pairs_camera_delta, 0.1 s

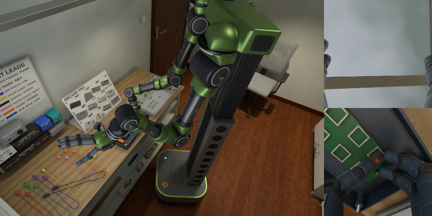R -211 86 1495, -7 69 72, -46 -66 59, 8, tips 0 -13 145, 12 16 147, -12 8 145. L -320 163 676, -89 37 -27, 5 65 76, 126, tips 0 75 145, 12 -74 147, -12 -74 147. Base. Camera 1184, 7 -69 -72

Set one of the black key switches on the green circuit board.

R: position x=+0 y=-3 z=-3 grip=+6 thumb thumb_x=+0 thumb_y=-3 thumb_z=-1 index index_x=+0 index_y=+3 index_z=-1 middle middle_x=+0 middle_y=+4 middle_z=+0 | L: position x=+0 y=+0 z=+0 | base forward=+0 left=+0 turn_left=+0.0
